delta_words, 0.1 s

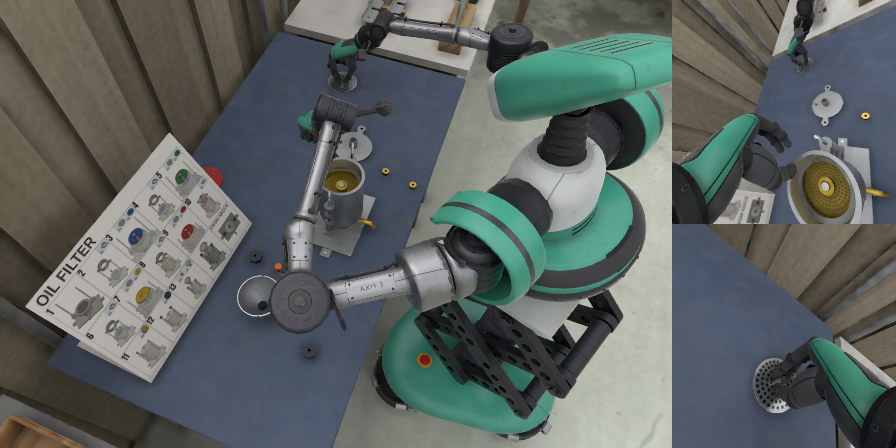R 12 1010 1125, -1 100 -2, -92 0 39, 7, tips 15 34 124, 24 53 126, 6 58 125, -10 40 66, -21 39 60. L -24 824 692, -2 100 -8, 29 -8 -96, 24, tips 16 -27 124, 23 -66 125, 6 -65 125, -10 -42 59, -22 -40 54. Base. Camera 1810, 0 85 52, 100 1 0

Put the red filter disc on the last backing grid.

R right 0 close 7t501514497i499499498m500495498r500500497l500500498 L left 50 up 6 away 11 ccw 8 open 13t500507500i500493500m500492501r500502506l501501503 B500500500
